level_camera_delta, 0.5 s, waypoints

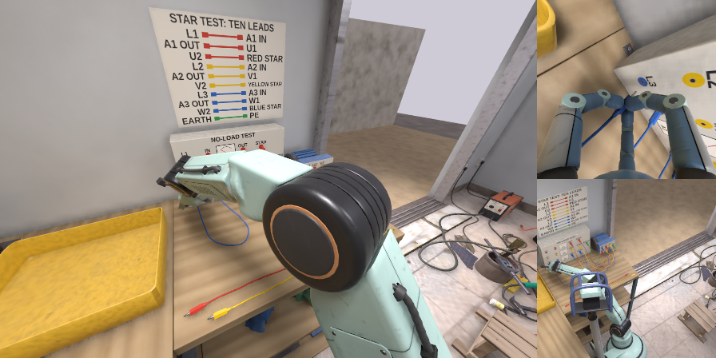R -263 390 525, -28 72 63, 64 -34 69, 7, tips 0 -13 133, 7 4 131, -11 8 133. Base. Head -24 30. Camera 1307, 0 51 86, 100 0 0

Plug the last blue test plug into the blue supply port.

R488503520501499500493t500503498i499500500m503496498 B500500500 E500500
